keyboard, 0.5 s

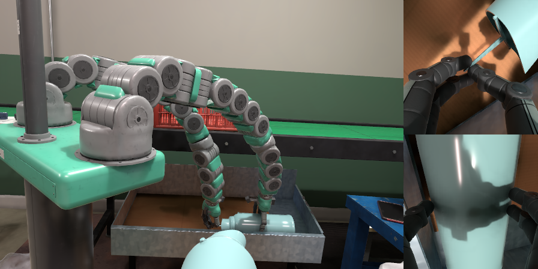R 301 643 1209, -2 95 32, -2 -32 95, 91, tips 0 -55 146, 12 53 146, -12 53 146. L 81 688 1216, 4 95 32, 71 20 -68, 0, tips 0 5 144, 12 -7 146, -12 -2 144. Camera 1061, 1 21 98, 100 -6 0

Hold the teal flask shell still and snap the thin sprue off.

R> x15 L> a4 thumb 0 12 10 index 0 -7 5 middle 0 -8 6
